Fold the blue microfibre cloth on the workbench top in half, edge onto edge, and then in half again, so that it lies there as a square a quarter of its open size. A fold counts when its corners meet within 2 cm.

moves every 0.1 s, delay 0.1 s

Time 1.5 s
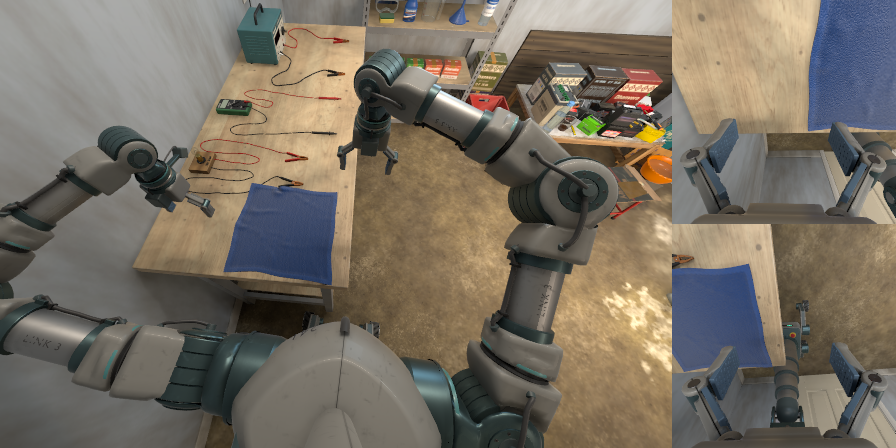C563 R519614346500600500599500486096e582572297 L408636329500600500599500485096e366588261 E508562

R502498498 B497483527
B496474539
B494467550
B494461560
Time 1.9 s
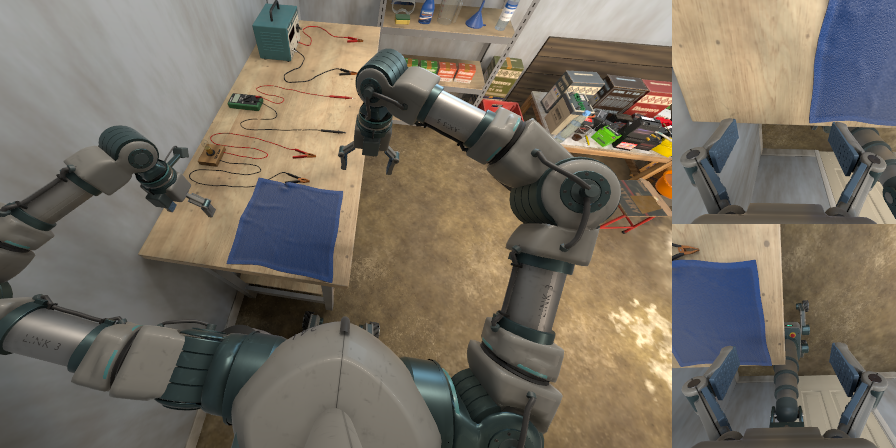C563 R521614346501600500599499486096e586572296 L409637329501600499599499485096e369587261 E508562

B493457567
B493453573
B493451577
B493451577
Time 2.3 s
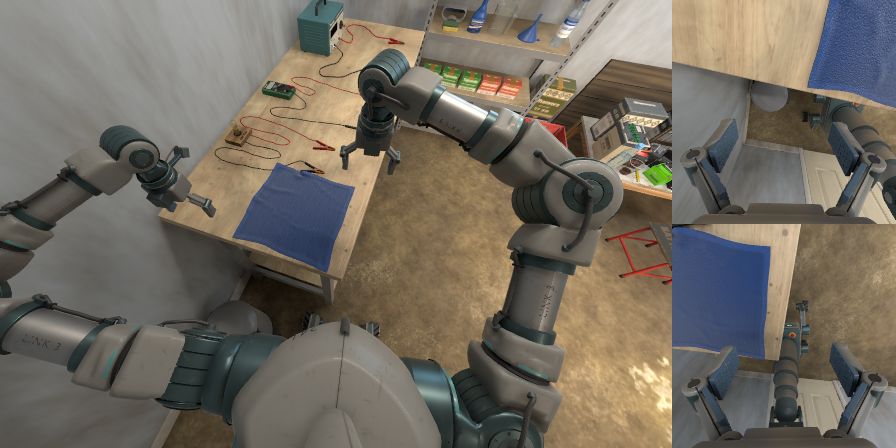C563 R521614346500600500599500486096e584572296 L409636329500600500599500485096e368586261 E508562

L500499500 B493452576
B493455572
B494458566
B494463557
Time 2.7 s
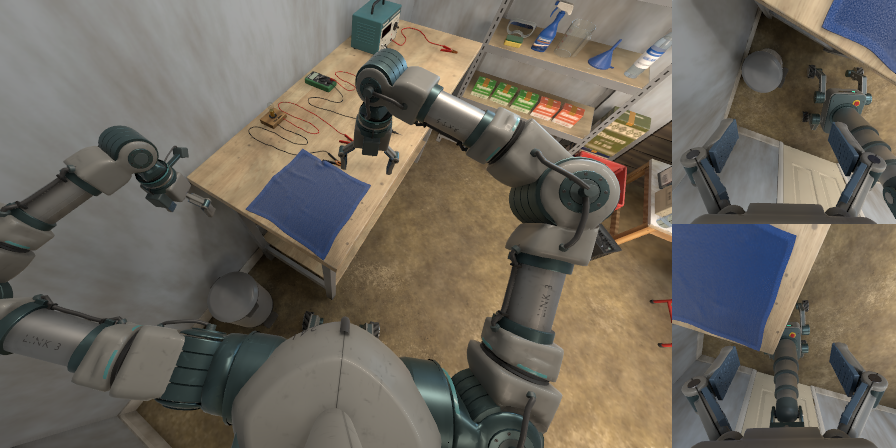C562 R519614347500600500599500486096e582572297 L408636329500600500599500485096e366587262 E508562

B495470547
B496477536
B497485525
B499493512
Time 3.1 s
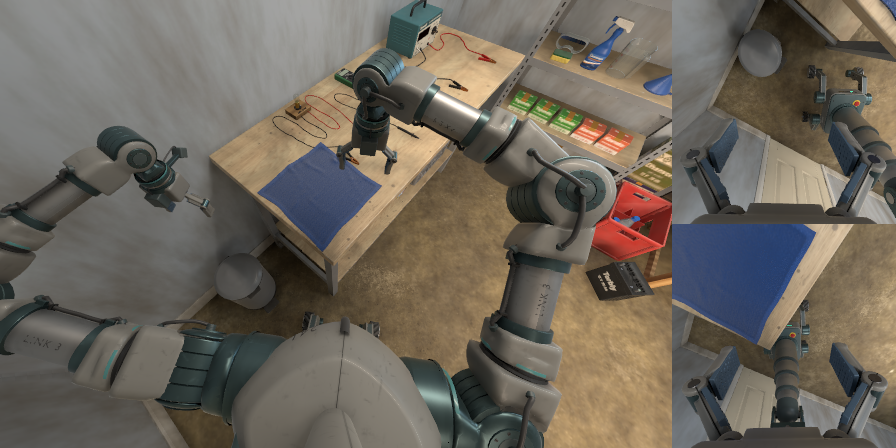C562 R518614347500600500599500486096e579572298 L406636330500600500599500485096e364588262 E508562

B502495506
B505489512
B509479523
B514469534
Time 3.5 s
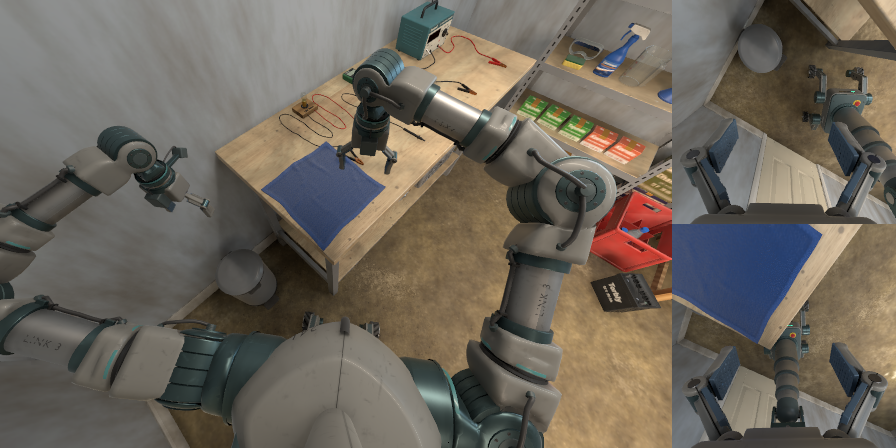C563 R519614347500600500599500486096e582572297 L407636330500600500599499485096e366588261 E508562

B519460543
B522454551
B525449558
B528445564
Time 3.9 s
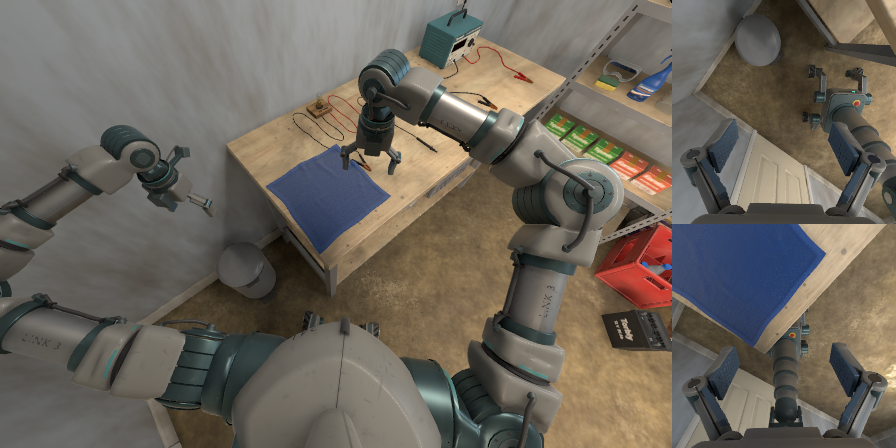C563 R522614346500600500599500486096e587572296 L410636329500600500599500485096e369586262 E508562

B531442569
B532441570
B532440570
B531441569
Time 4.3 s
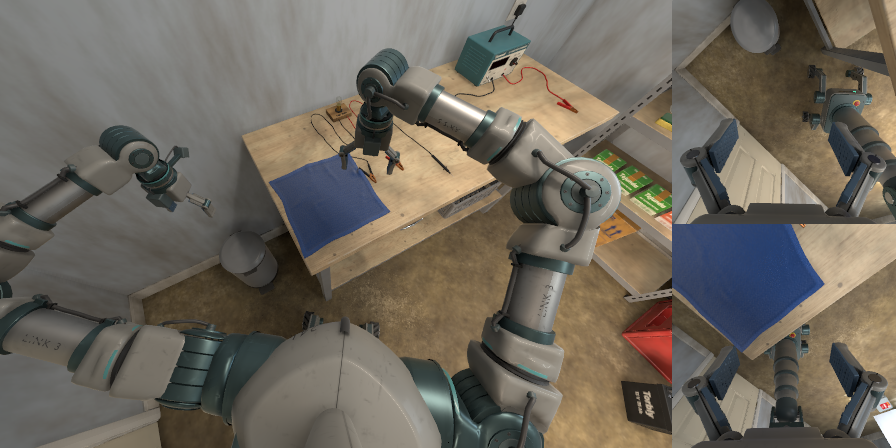C562 R520614347500600500599500486096e583572297 L408636329500600500599500485096e366587262 E508562

B529444566
B527447562
B524452555
B520459547
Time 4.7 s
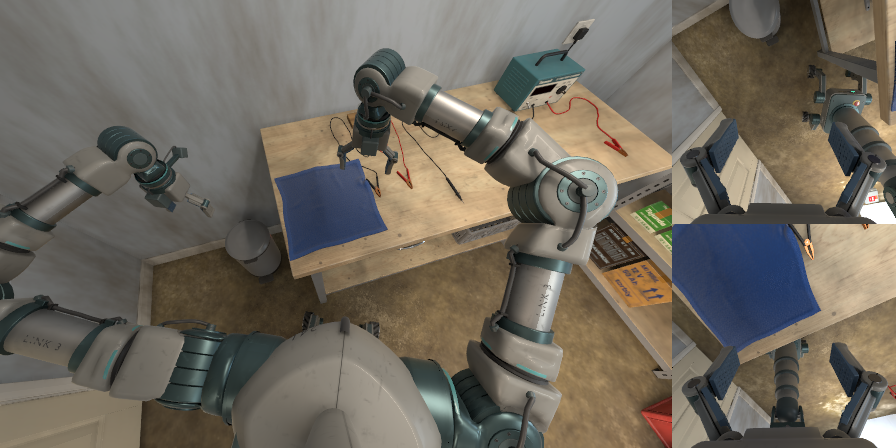C563 R519614347500600500599500486096e580572297 L407636329500600500599500485096e365588261 E508562

B516467538
B511476528
B507484518
hold
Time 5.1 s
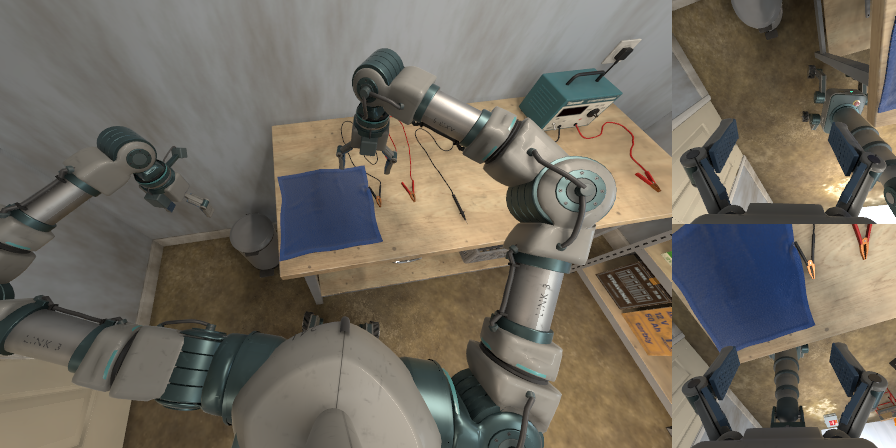C563 R518614347500600500599500486096e578572297 L406636329500600500599500485096e363588261 E508562

hold
hold
B500499501
R501498499
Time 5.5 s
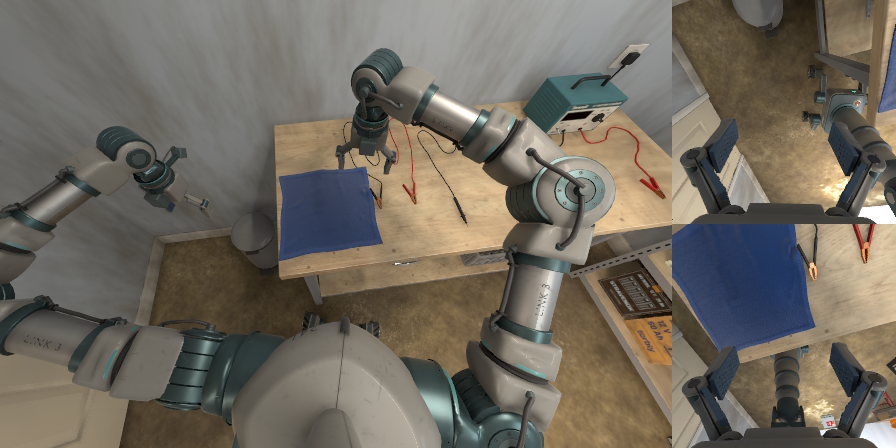C563 R518614347500600500599500486096e580572297 L406636330500600500599500485096e364588261 E508562

Re498504501 Le502500502
Re498506501 L504496498e502502502
Re497507501 Le502505501
Re495507501 Le502506501
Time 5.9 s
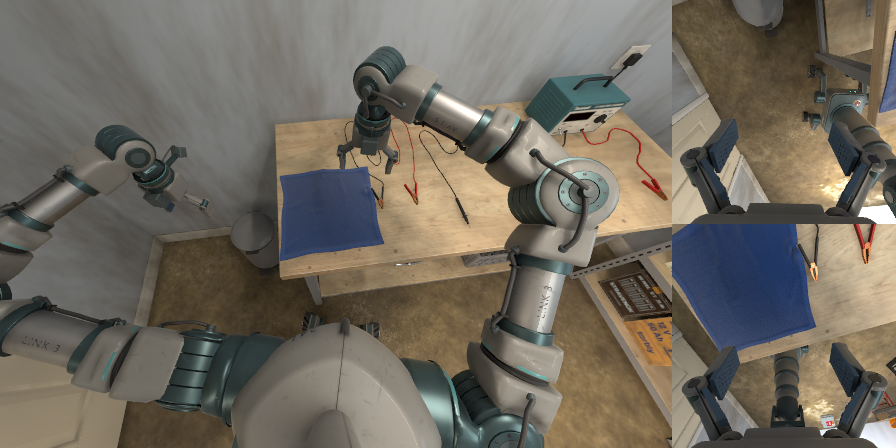C563 R519613346500600500599500486096e582572296 L407635329500600500599500485096e366587260 E508562

Re494509502 Le502508501
R500497498e494509502 L500497499e502508502
Re494510501 Le503509502
Re493512501 Le503510502
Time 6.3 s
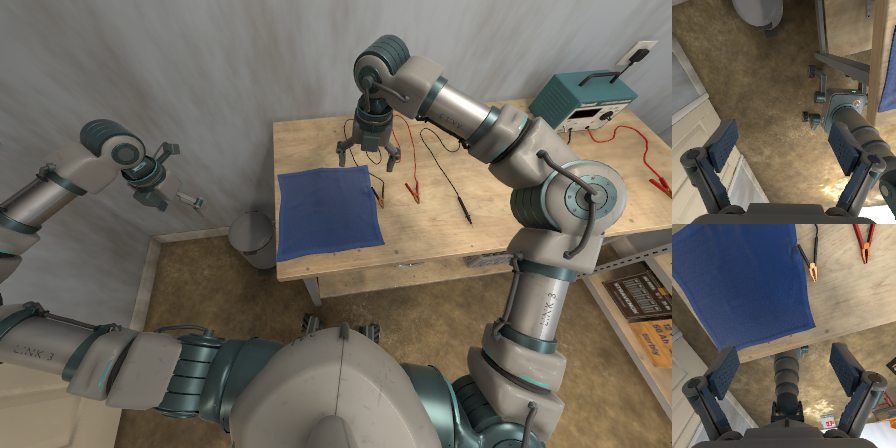C563 R518607343500600500599500486096e580570293 L407629326500600500599500485096e366585258 E508562

Re493513502 Le503512502
Re493513502 Le503512502
Re492514502 Le504512503
Re491515503 Le504513503
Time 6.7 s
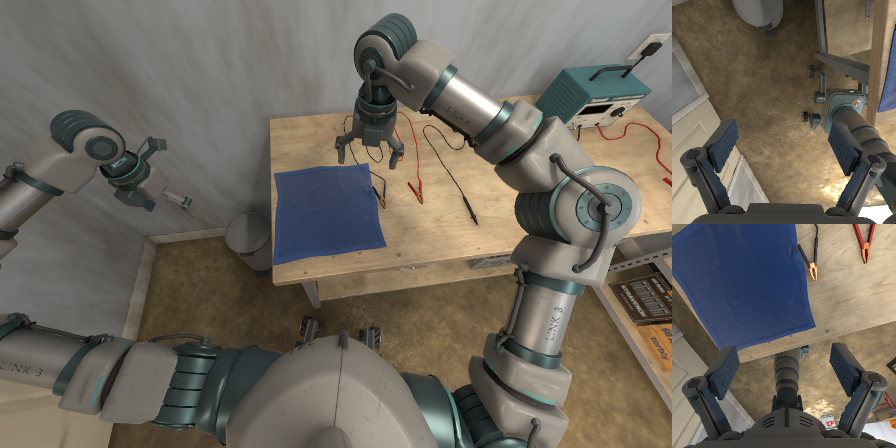C563 R518599338500600500599500486096e578566288 L406621320500600500599500485096e366582253 E508562

R501498499e491515503 Le504512503
Re491514503 L501497499e504512503
Re491514503 Le505512504
R501498498e491515503 L501498499e505512504
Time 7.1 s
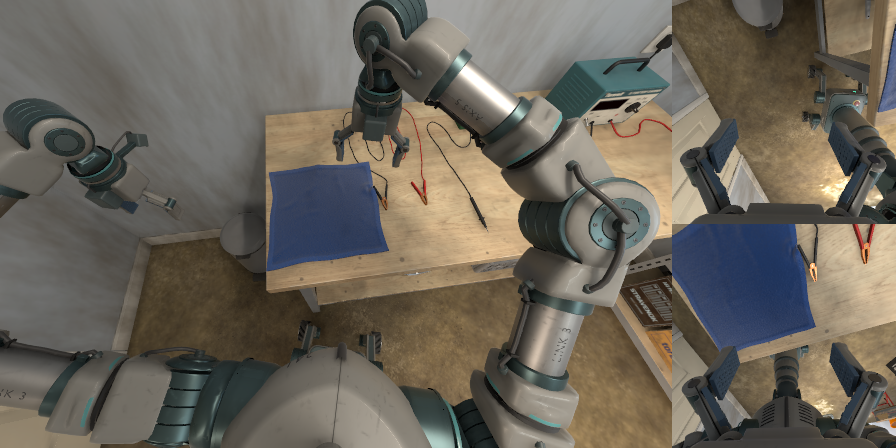C563 R517589331500600500599500486096e574563281 L405611313500600500599500485096e367579246 E508562

Re490515503 Le505512504
Re490515503 Le505513504
Re489514503 Le505513504
Re489512501 Le505513505
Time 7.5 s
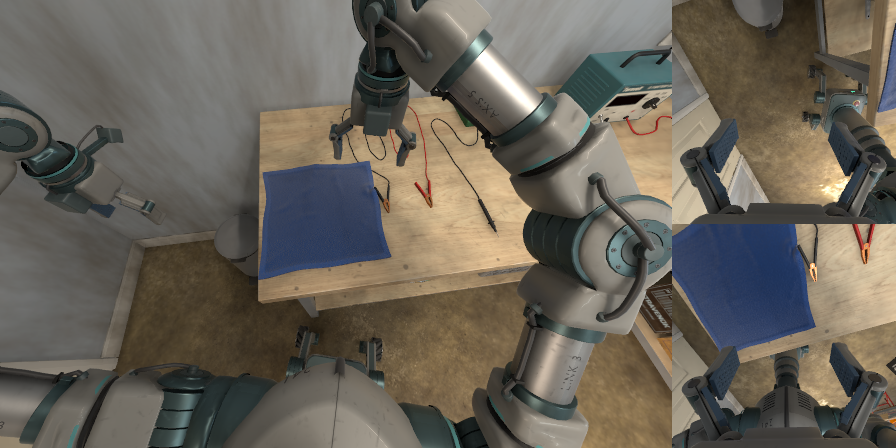C563 R515579322500600500599500486096e571559274 L404601305500600500599500485096e367574239 E508562

R501499498e488508497 Le505512505
Re486505494 L500499498e506512505
Re484505492 Le506513505
Re483507493 Le506513507
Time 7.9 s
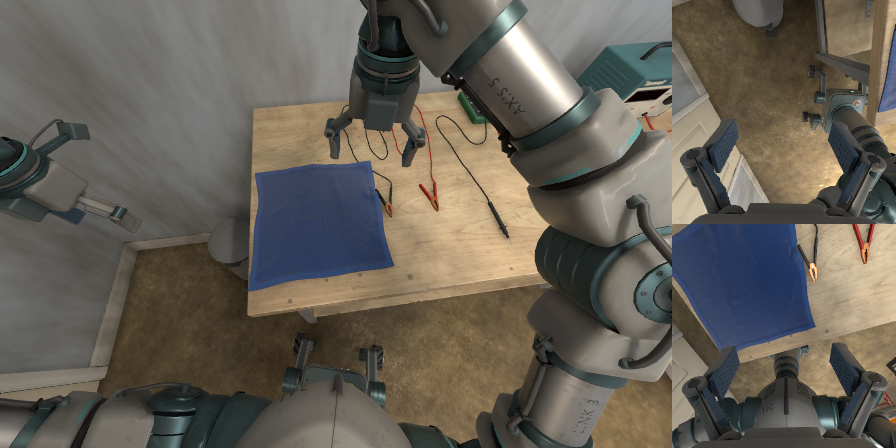C563 R514570313500600500599500486096e565552263 L403592296500600500599500485096e368570231 E508562

R501499499e483507494 Le506512507
Re484505494 L501499499e505509505
Re486504495 Le505505503
R501500498e487504497 L501499499e505502502
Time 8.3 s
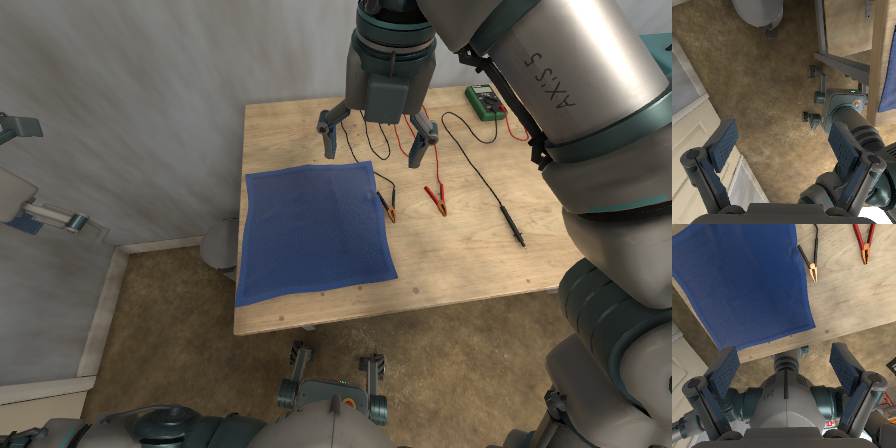C563 R513560304500600500599500486096e558544250 L401582287500600500599500485096e369565224 E508562

Re489504498 Le505501501
hold
hold
hold
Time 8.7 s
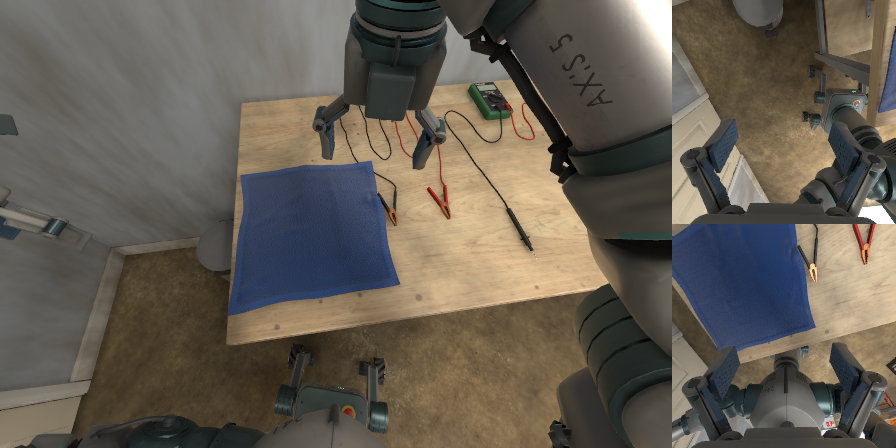C563 R512556301500600500599500486096e555541244 L401578283500600500599500485096e370562220 E508562

hold
hold
hold
hold
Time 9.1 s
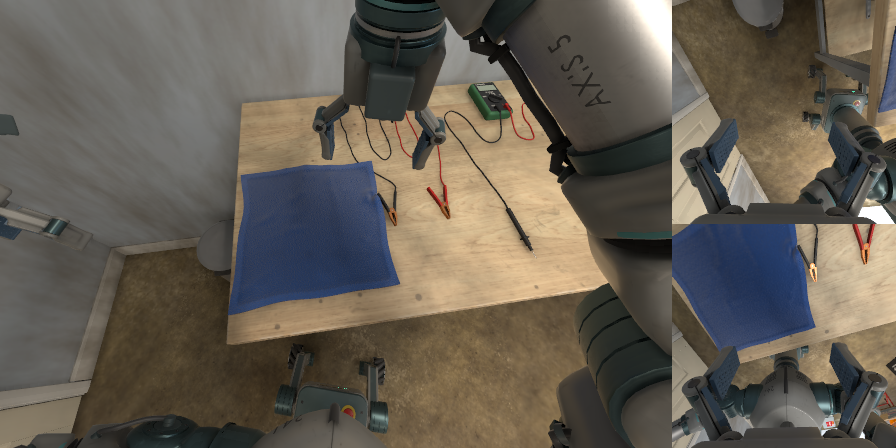C563 R512556301500600500599500486096e555541244 L401578283500600500599500485096e370562220 E508562

B503500503
B512499514
B521499524
B520499524
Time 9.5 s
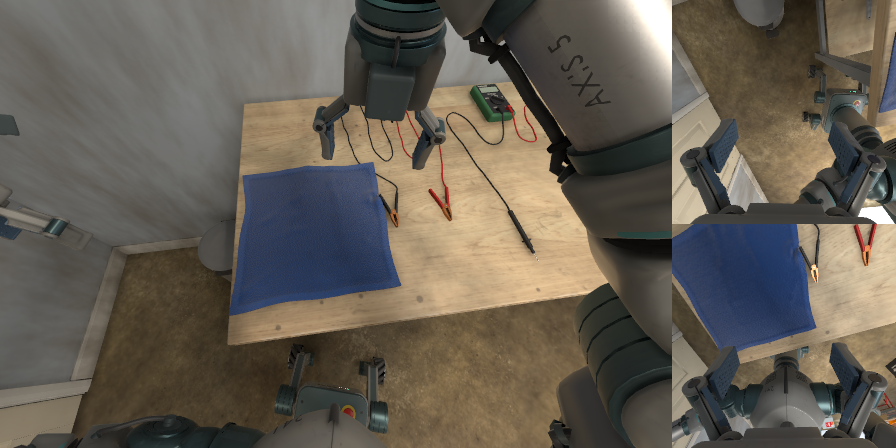C562 R512556301500600501599500486096e555541245 L401578284500600500599500485096e370563221 E508562

B511500513
hold
hold
hold
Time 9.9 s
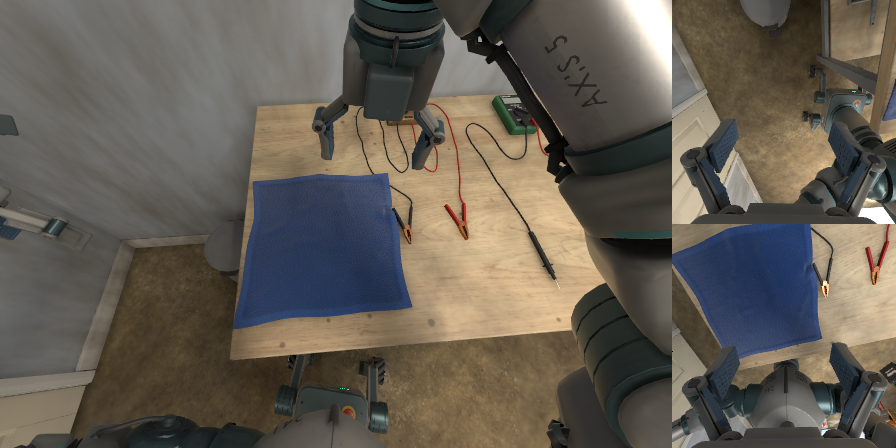C563 R512556300500600500599500486096e555541243 L401578283500600499599500485096e370562219 E508562

hold
hold
hold
R501499498500501500460 L502498499500499500460
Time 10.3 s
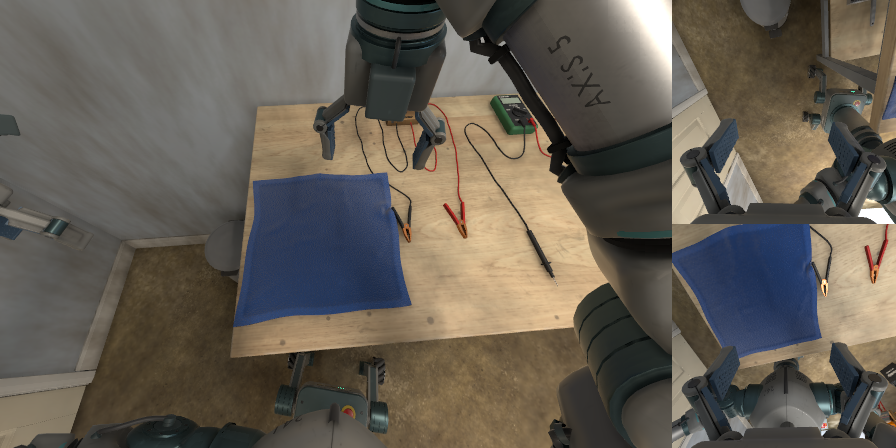C563 R512557301500600500599500486096e555541244 L401578283500600500599500485096e370562220 E508562

R502501504500505500460 L510500507500493500460e510487503
R503504511500511501460 L519501515499485500460e520475504
R504508517499517501460 L529503523499478499460e527470511
R505511520499520501460 L535504528500473499460e527475522
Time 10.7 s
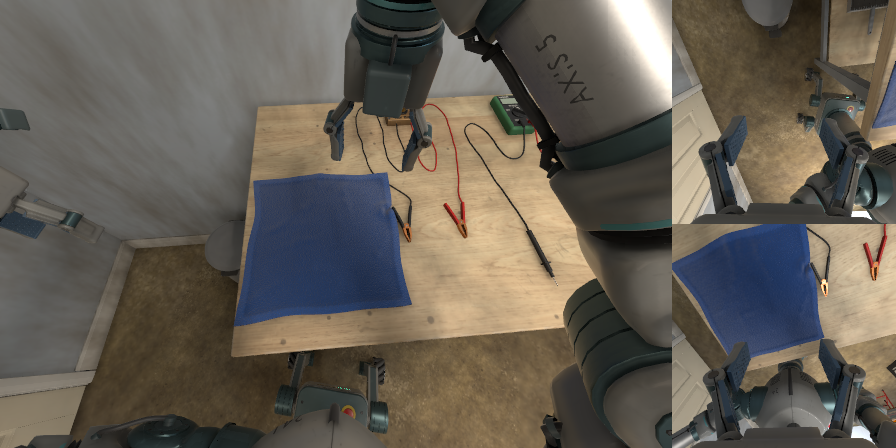C563 R513557303500600500597500478067e554542246 L405579287500600499600500496071e375557221 E508562

R504517522499521501479 L537507531500471499475e526481529
R504520522500522501500 L538509532500471498500e523489535
R504524522500522501500 L538510532500471498500e518497539
R504526522500522501500 L538511531500471498500e516503542
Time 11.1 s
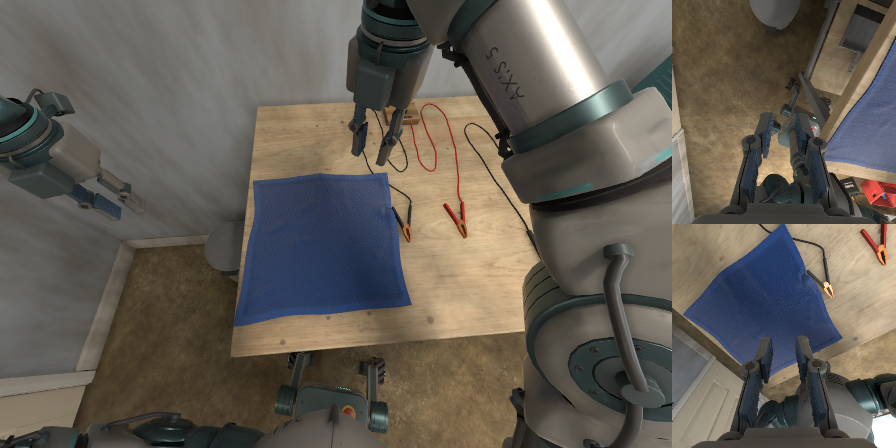C563 R514564313498600498586501449026e550547251 L420582300502600498593499536026e385548230 E508562

R504528521499522501500 L537512530500470498500e515507542
R504530520499522501500 L536513529500470498500e515510541
R504531519500522501500 L534514528500470498500e515512539
R504531517500521501500 L532515526500471498500e515514538
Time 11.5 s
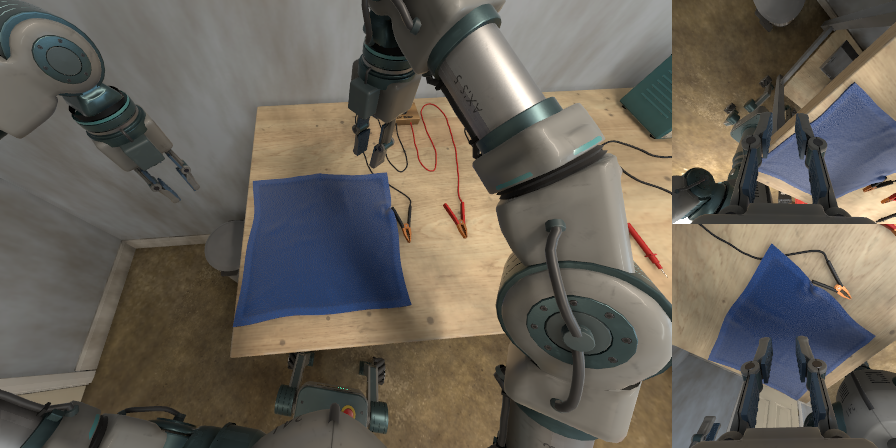C563 R515577323496600497564501423026e551552257 L435588313504600498569499572026e392549247 E508562

R504532516500521501500 L531516524500471498500e514516536
R503531515500522501500e505518515 L528516523500470498500e513518534
R503530513499522502500e507520516 L525517520499470498500e513517530
R503528511499521502500e506518514 L522517517499471499500e512517526
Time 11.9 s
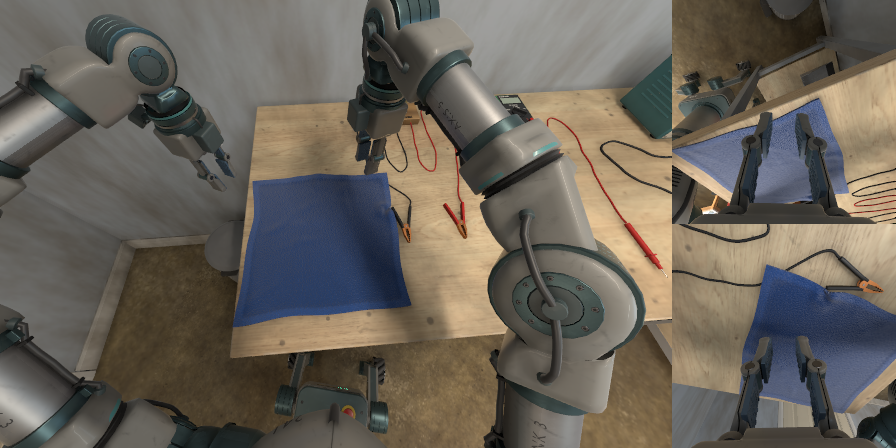C563 R516591331494600498536501407026e553557261 L448595324507600499533499594026e398555260 E508562

R502523508500518501500 L517514513500475499500e508516521
R501517505500514500500 L512512509501481499500e505514516
R501514503500508500500 L509511506501489499500e505510512
R501513502 L508511504
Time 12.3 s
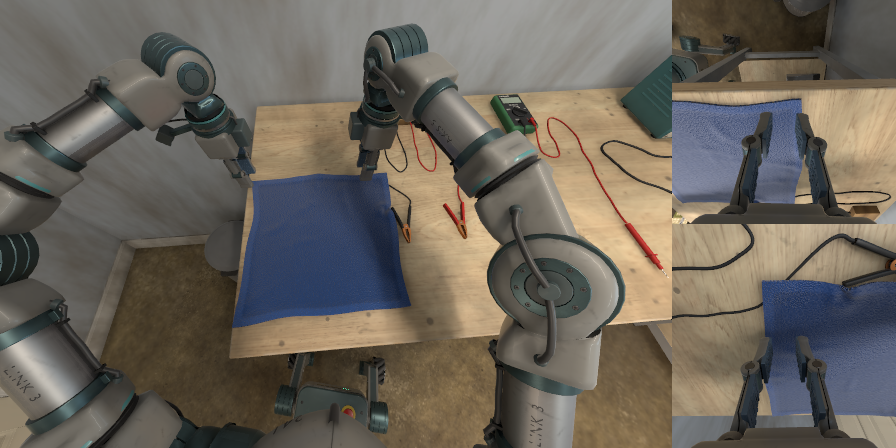C563 R516602335492600499510500400026e556561264 L456602331508600500497500600026e401560268 E508562

R502508501 L506507502
R502502499
L500498498500500500500
hold
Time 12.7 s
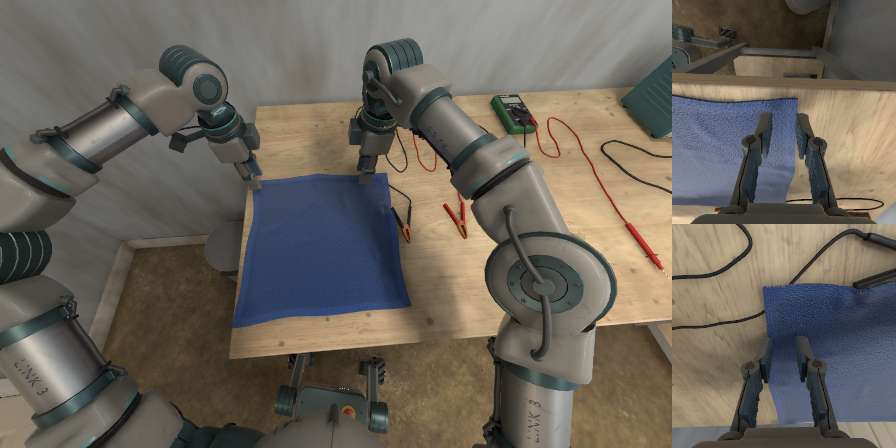C563 R517606337492600499508499400026e556563265 L458606332508600501493500600026e402562270 E508562

hold
hold
hold
R502498496 L502497498
hold
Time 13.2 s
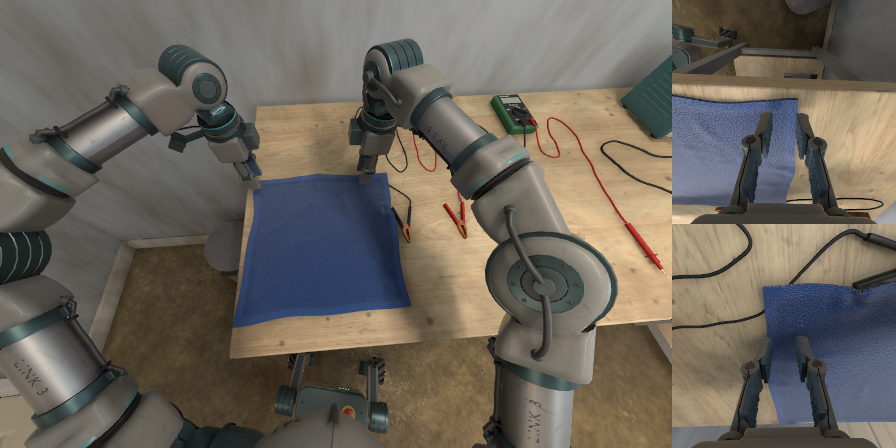C563 R517606337492600499508500400026e557563265 L458606332508600500493500600026e402562270 E508562

hold
hold
hold
R500505498501501501500 L503505498
R499512498501502501500 L506512498500501500500
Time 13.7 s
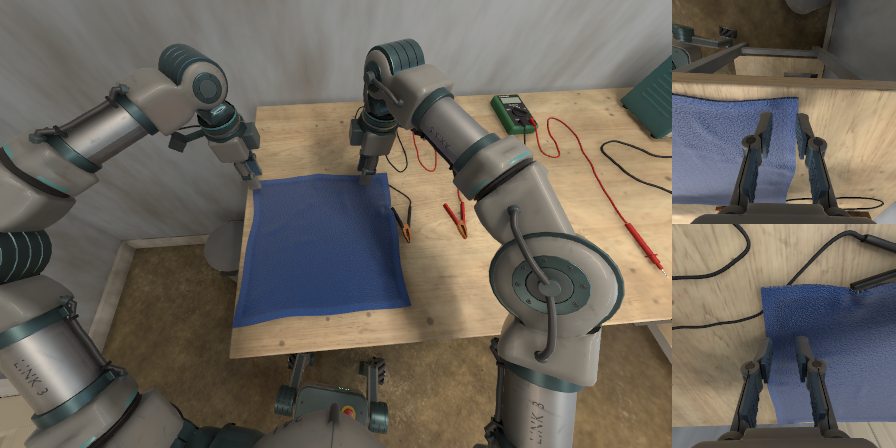C563 R517606336492600499508500400026e557562265 L458605332508600500493500600026e402561270 E508562

R500514499 L505515499
R500512499 L502512500
R501508498 L500508499
R501504498 L500503498
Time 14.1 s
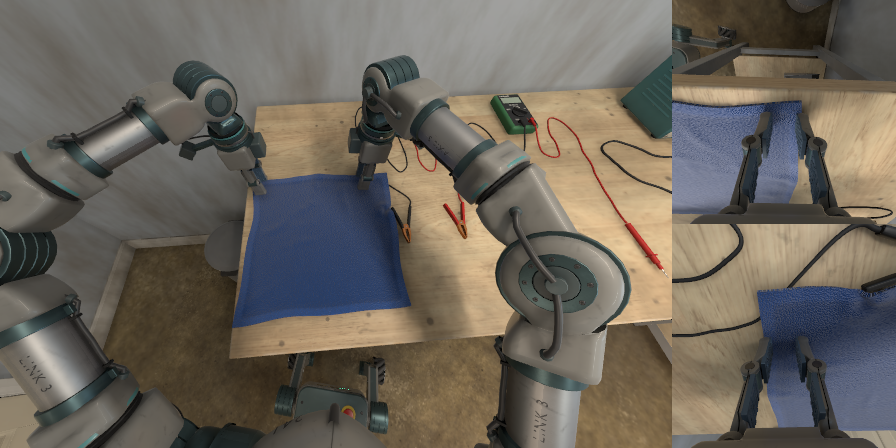C563 R516611336491600500506500400026e559563265 L459611332508600500494500600026e402563271 E508562

R501503498 L500503498
L500503499500500500500
hold
L500502500
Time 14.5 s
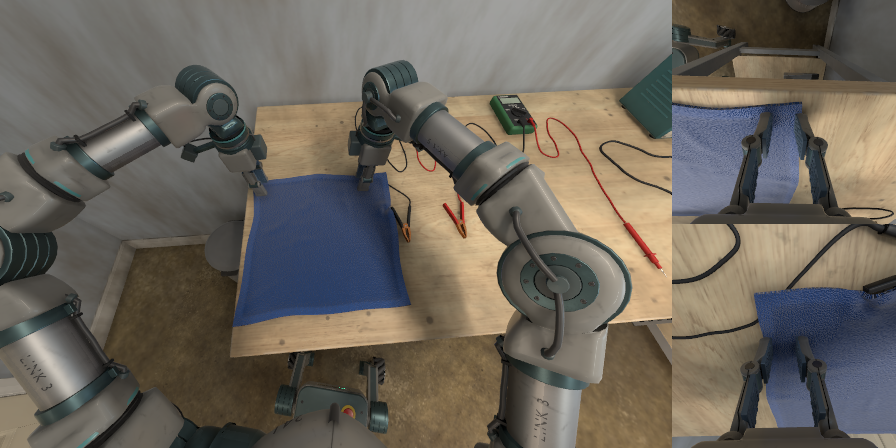C563 R516612337491600500506501400026e560563266 L459612333509600501494500600026e401563271 E508562

hold
hold
R501503498499500500473 L500502499500500500474
L500502498
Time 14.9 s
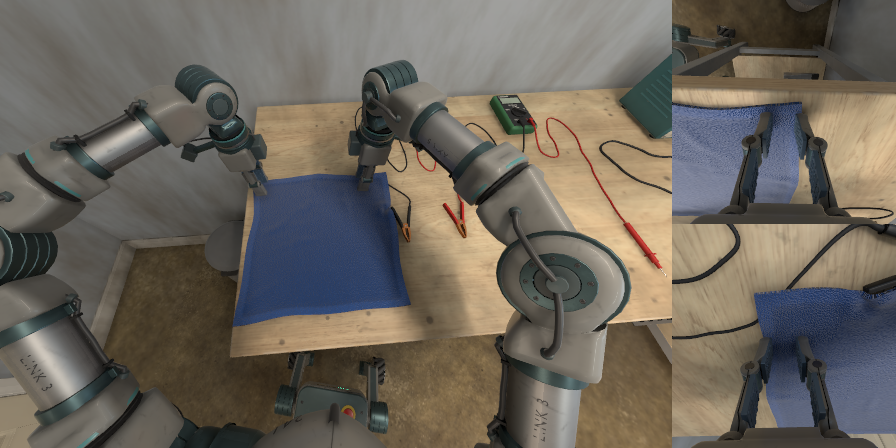C563 R516612337491600500506501400026e560563266 L459612333509600501494500600026e401564272 E508562

R501502497
L501502499
R501501498 L501501498
R501500497e502505502 L501499497
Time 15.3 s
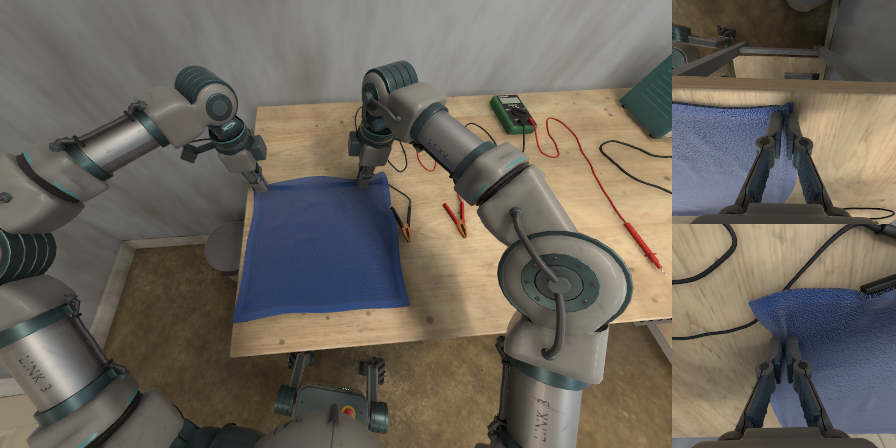C563 R516612336491600500506500400004e560563266 L459612332509600501494500600004e401563271 E508562

R501493495e504506503 L501492496
R501483493500500501500 L501483493
R501472488 L501471489
R502464482 L502463483
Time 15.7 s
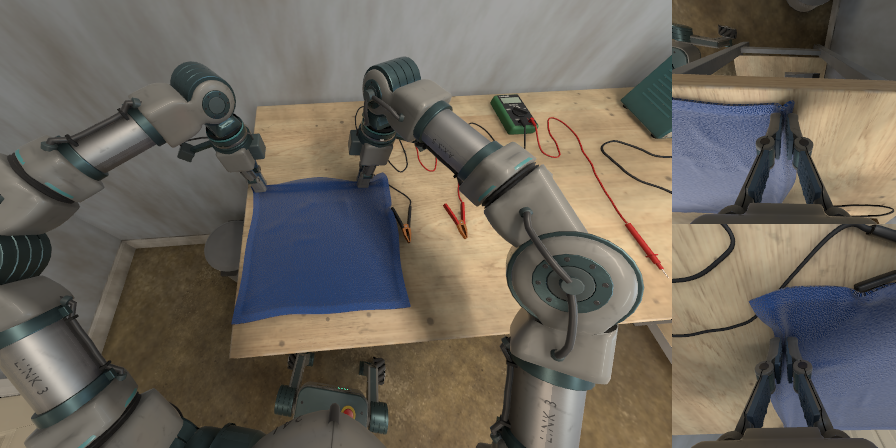C563 R517611335491600499506500400004e562563265 L459610331509600500494500600004e401562269 E508562

R502463476501500500500 L502462474501500500500
R502467472 L503465467
R502473468501500500500 L503469461501500500500
R502479465 L503475458501500500500e489493483
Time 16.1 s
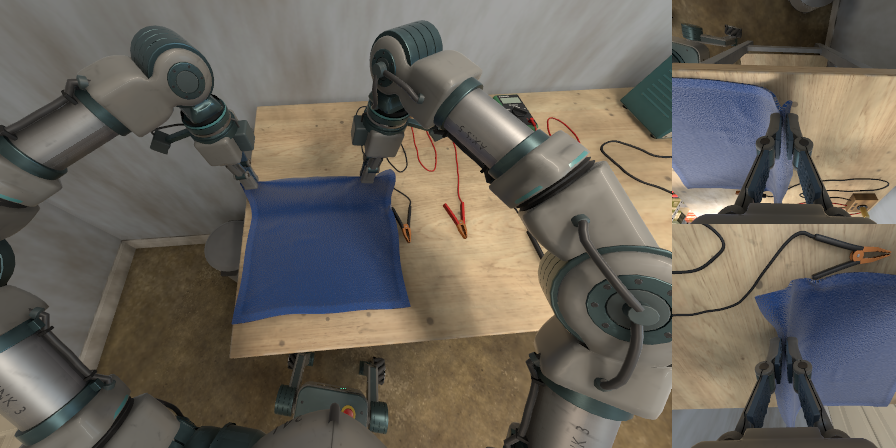C563 R517595326491600501506502400004e565555258 L460594321509600502494498600004e399556263 E508562

R502485462501500500500e523492486 L503483454e486496483
R502491462e528500491 L503490453500500500500e485498482
R503498466500500501500e527505495 L503496458501500500500e487499484
R502502472500500501500e522506498 L503500465e489501488
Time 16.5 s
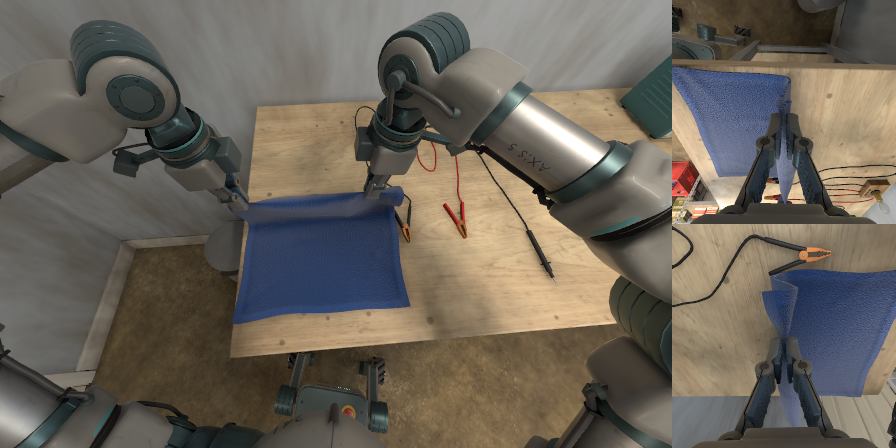C563 R517589311491600503506504400004e576549250 L460587302509600504494496600004e393553253 E508562

R501502483500500500500e512506501 L502501479
hold
hold
hold
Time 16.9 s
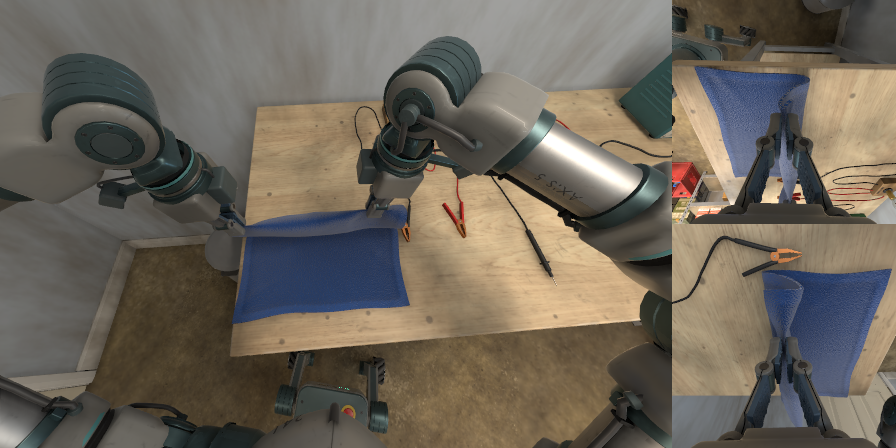C563 R518589303491599504505504400004e582551249 L461588293508600505494496600004e389553250 E508562

hold
hold
hold
R501498500
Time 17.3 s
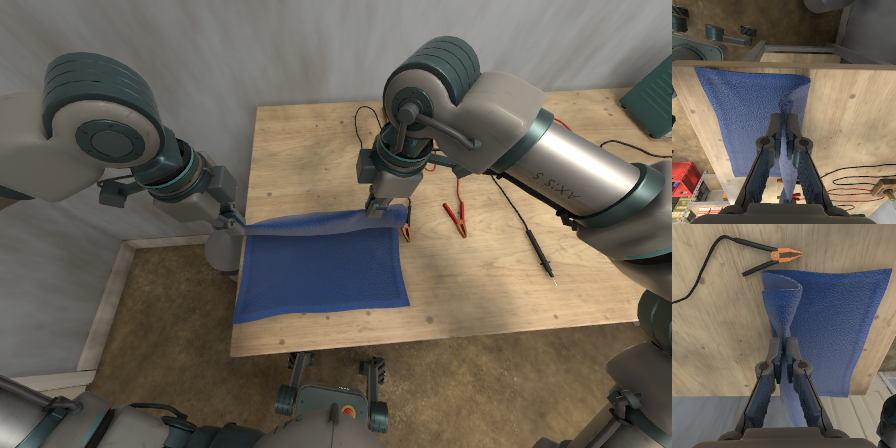C563 R518590303491600503506504400004e582551249 L461588293508600505494496600004e389553250 E508562

hold
hold
hold
hold
R500503485502500500500e510506501 L501503485501500500500
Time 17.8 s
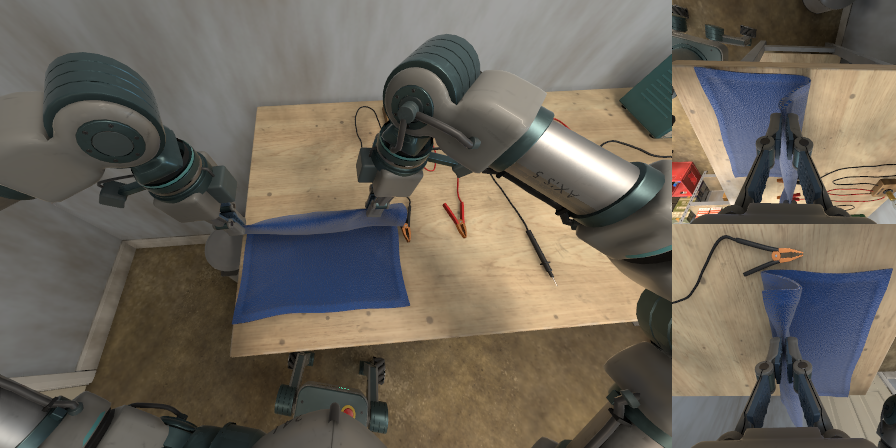C563 R518589304491600503506504400004e582551249 L461588293508600505494496600004e389553250 E508562

R500509472503499500500e521512502 L501508470
R500513464e524514501 L501513462502500500500
R501517462501500500500e522515501 L502518462
R501523463501500500500e521516501 L502524465501500500500
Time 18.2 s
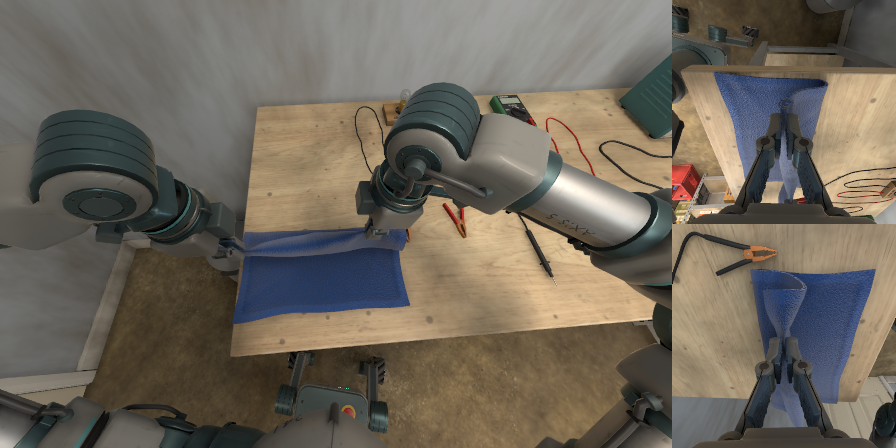C563 R517594292491599507506507400004e589554249 L461593281508599507494493600004e385554246 E508562

R501525466 L502526468
R501523469 L502524473501500500500
R501520474500500500500 L501521479
R502516481501500501500 L501517486
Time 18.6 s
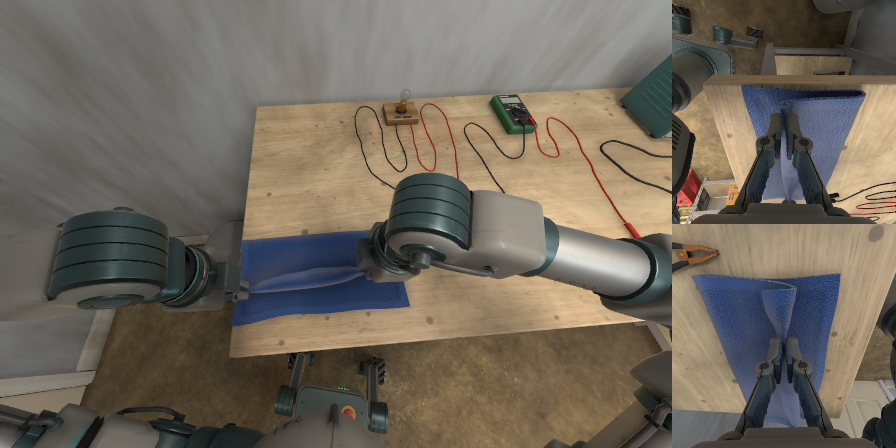C563 R517605278491599508506509401004e597558247 L461604269508599509494491599004e380557241 E508562

R502511487 L502512491500501499500
R501505493 L501506494
L501501497500500500500
hold
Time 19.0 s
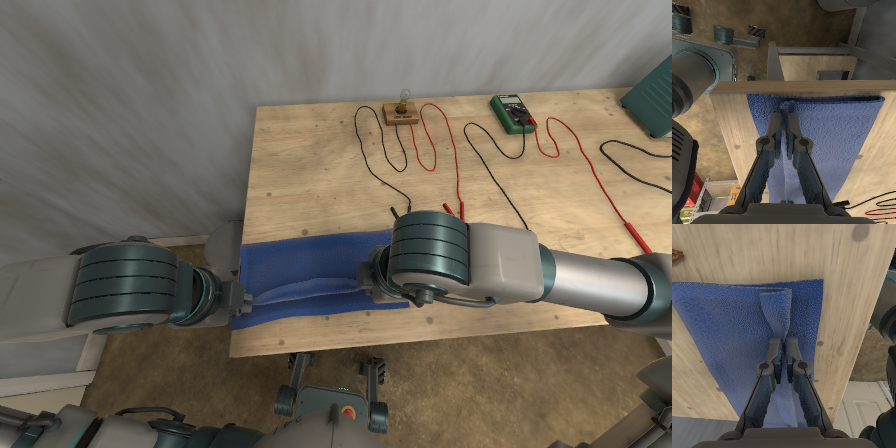C563 R518609274490599509506509401004e600559246 L461609266509599509494491599004e378558240 E508562

R501499499
L500498499
hold
R501498498500500500528 L501498498500500500528
R501498496 L501499496e502496497
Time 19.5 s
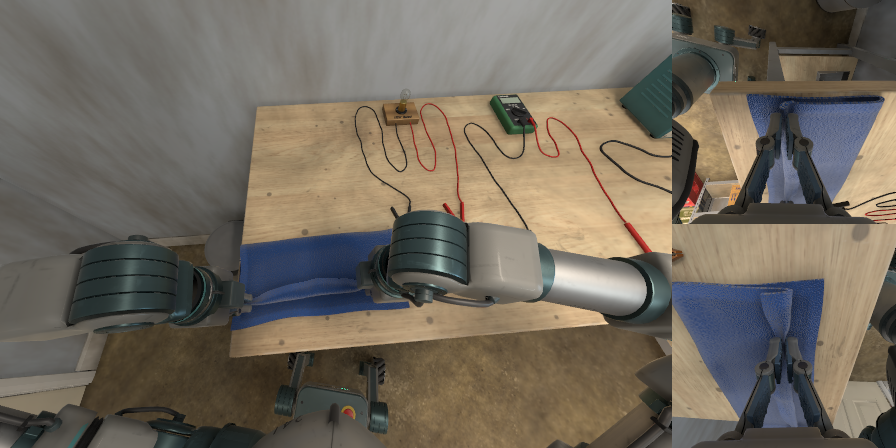C563 R518609274490599509506509401004e600559246 L461609266509599509494492599004e379558240 E508562

R501499490499500500500e502507506 L501499490499500500500e502494494
R502499482496500500500e503510507 L502499482496500500500e501495494
R502498477494500499500 L503497477494500500500e502496495
R502496476493500499500 L503495476493500500500e501496495
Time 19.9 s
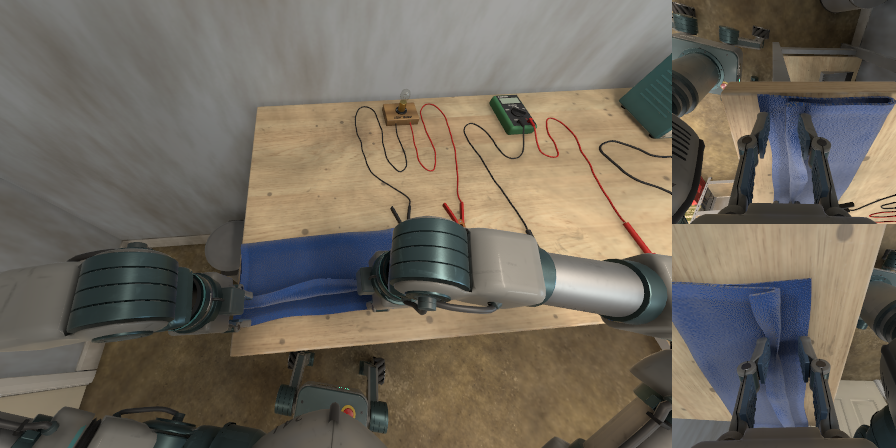C563 R518609271491599506506507400032e601561248 L461609262509599506494494600032e379557238 E508562

R502488479493500500500 L502488479494500499500e501496495
R502479484494500500500 L501479485494500499500
R498475492496496500500 L498474492496504500500
R492477498499489500500 L493475499499510501500
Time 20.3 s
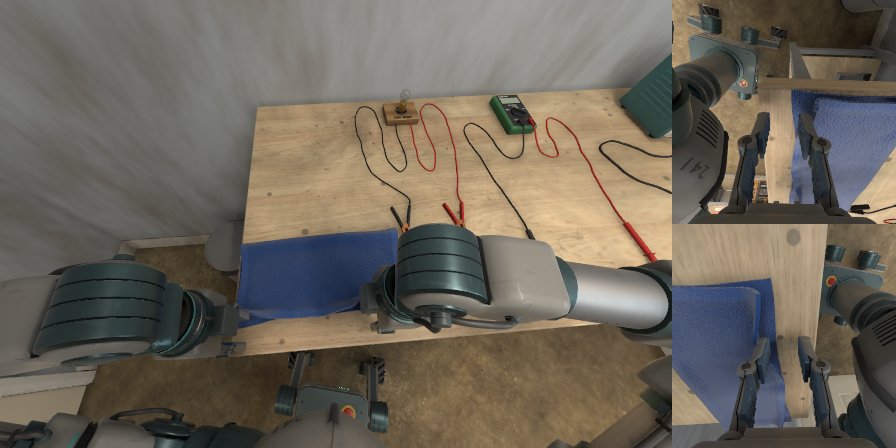C563 R519605262491600497506497400032e601560246 L462605254509600497494503600032e379555235 E508562

R484482502501480499500 L485477504501518501500
R476485504502472499500 L477478507502526501500
R467489507502468499500 L469480510502531501500e487521509
R460493508502466500500e458502524 L463482513502532501500e485524509
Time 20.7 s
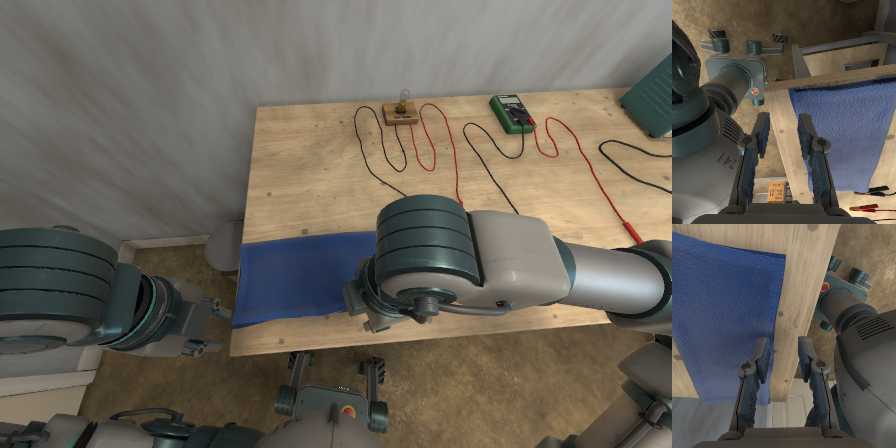C563 R512597263494600495533497406032e592558251 L455595255508600496519503598032e376558235 E508562

R455497509502466500500e454499520 L459483515503532502500e485525506
R453499508503466500500e451500517 L456484514503532502500e486524504
R454502508503468500500e452505517 L457486513503530502500e488519499
R458504508502471500500e456509515 L462488513503528502500e491505483
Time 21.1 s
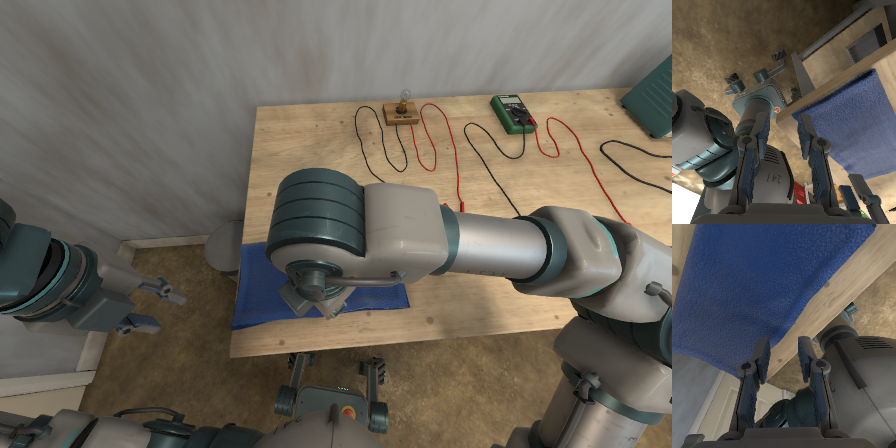C563 R494595266497600495575499434032e573557259 L438587261505600496563500578032e369569236 E508562

R462506507502472501500e459511513 L465490513503527502500e496492468
R463508507503471501500 L464491512503528502500e498488463
R461510508503469501500 L463491512503529502500e500489467
R466510507503471501500 L468493510503527502500e501492476
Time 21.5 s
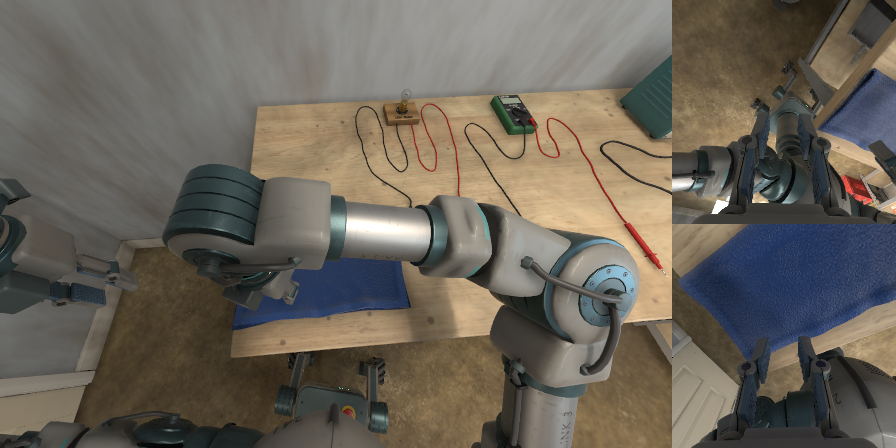C563 R476598270499600497596500472032e554561264 L423583267503600497589499546032e367568225 E508562

R476510505503477500500 L477496508503522502500e501495485
R485508503502484500500 L485497505502515502500e501497491
R490507501501491501500e488503500 L490497503502509502500e501498495
R495504500501496501500 L495498501e500500499
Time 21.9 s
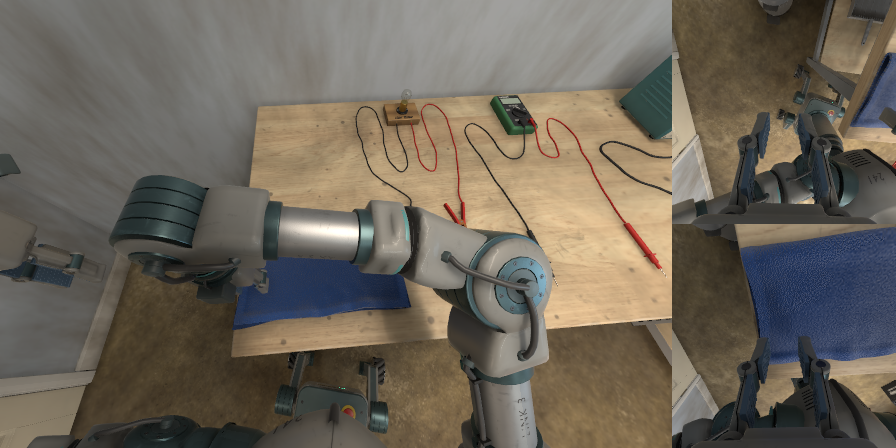C563 R464603273501600499600499507032e543566266 L412582271502600499599498515032e368566217 E508562

L499498500501501501500e500500501
R501498499
hold
hold
